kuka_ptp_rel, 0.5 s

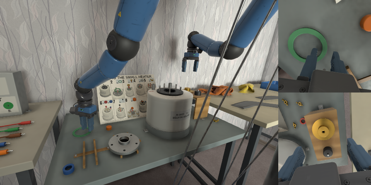R joints 9 25 88 0 -113 -9, 567 -292 307, 0 0 -100, 0 -100 0, 94. L joints 28 22 43 0 -65 -70, 472 421 37, 0 0 -100, -68 -74 0, 32. Torso joints 806. Base. Camera -169 406 394, 89 -37 -27, -38 -93 2

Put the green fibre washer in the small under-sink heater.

R: PTP_REL {A1 0.06, A2 -0.05, A3 0.11, A4 0.03, A5 -0.03, A6 -0.05}
L: PTP_REL {A1 -0.04, A2 4.48, A3 -11.91, A4 -0.02, A5 7.46, A6 0.06}
